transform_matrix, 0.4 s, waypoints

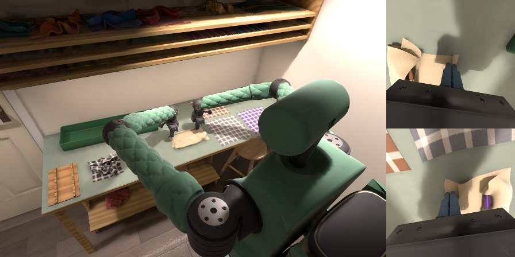R 848 -230 13, 0 0 -100, -100 9 0, 2. L 869 -35 13, 0 0 -100, 100 -9 0, 2. Base. Camera -77 426 1045, 61 -41 -68, -52 -85 4
right matrix: -0.090 -0.996 -0.001 0.848 -0.996 0.090 0.002 -0.230 -0.002 0.001 -1.000 0.013; gripper: 0.002
left matrix: 0.091 0.996 0.001 0.869 0.996 -0.091 0.001 -0.035 0.001 0.001 -1.000 0.013; gripper: 0.002
base: 0.000 0.000 0.000

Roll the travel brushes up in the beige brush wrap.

right matrix: -0.089 -0.996 -0.001 0.861 -0.996 0.089 0.005 -0.232 -0.004 0.001 -1.000 0.017; gripper: 0.000
left matrix: 0.092 0.996 0.004 0.882 0.996 -0.092 0.003 -0.036 0.003 0.004 -1.000 0.016; gripper: 0.000
